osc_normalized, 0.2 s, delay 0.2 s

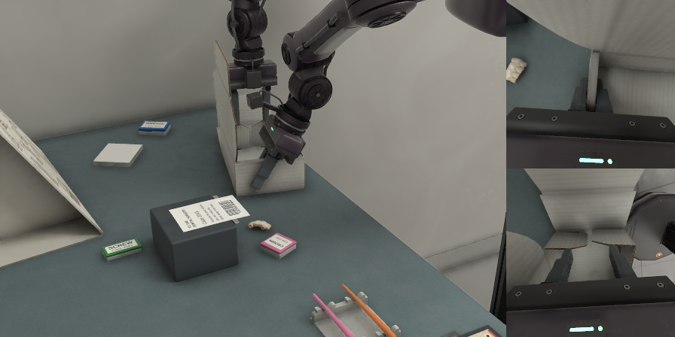R 490 -220 78, 0 8 -100, -100 -9 -1, 55. L 509 -18 30, 51 4 -86, 6 -100 -2, 10. Base. Camera 650 1084 614, -11 -89 -45, -99 14 -3

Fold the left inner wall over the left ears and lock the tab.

[0.000, 0.000, 0.000, 0.000, 0.000, 0.000, -0.01, -0.002, 0.002, -0.007, 0.000, 0.000, 0.000, 0.86, 0.000, 0.000, 0.000]
